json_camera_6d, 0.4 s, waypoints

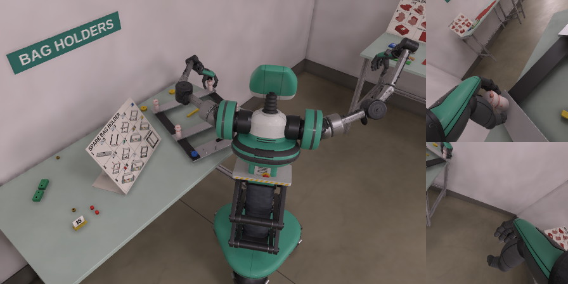R 854 -365 1871, 1 74 68, -39 -62 68, 45, tips 15 17 124, 21 76 125, 4 76 125, -13 77 122, -28 79 109. L -20 -355 2318, 1 75 66, -95 22 -23, 42, tips 16 -18 124, 24 -75 125, 6 -74 125, -10 -41 58, -22 -40 54. Base. Camera 1361, -2 -74 -67
{"right": {"position": [0.854, -0.365, 1.871], "rotation": [-0.922, 0.268, -0.280, -0.388, -0.621, 0.681], "gripper": 0.045, "thumb": [0.015, 0.017, 0.124], "index": [0.021, 0.076, 0.125], "middle": [0.004, 0.076, 0.125], "ring": [-0.013, 0.077, 0.122], "little": [-0.028, 0.079, 0.109]}, "left": {"position": [-0.020, -0.355, 2.318], "rotation": [0.315, 0.628, -0.711, -0.949, 0.217, -0.229], "gripper": 0.042, "thumb": [0.016, -0.018, 0.124], "index": [0.024, -0.075, 0.125], "middle": [0.006, -0.074, 0.125], "ring": [-0.010, -0.041, 0.058], "little": [-0.022, -0.040, 0.054]}, "base": [0.000, 0.000, 0.000]}

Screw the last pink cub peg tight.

{"right": {"position": [0.854, -0.365, 1.871], "rotation": [-0.922, 0.269, -0.279, -0.388, -0.621, 0.681], "gripper": 0.045, "thumb": [0.015, 0.017, 0.124], "index": [0.021, 0.076, 0.125], "middle": [0.004, 0.076, 0.125], "ring": [-0.013, 0.077, 0.122], "little": [-0.028, 0.079, 0.109]}, "left": {"position": [-0.020, -0.355, 2.316], "rotation": [0.899, 0.283, -0.334, -0.437, 0.607, -0.664], "gripper": 0.045, "thumb": [0.016, -0.016, 0.124], "index": [0.024, -0.076, 0.125], "middle": [0.006, -0.075, 0.125], "ring": [-0.010, -0.041, 0.062], "little": [-0.021, -0.039, 0.059]}, "base": [0.000, 0.000, 0.000]}
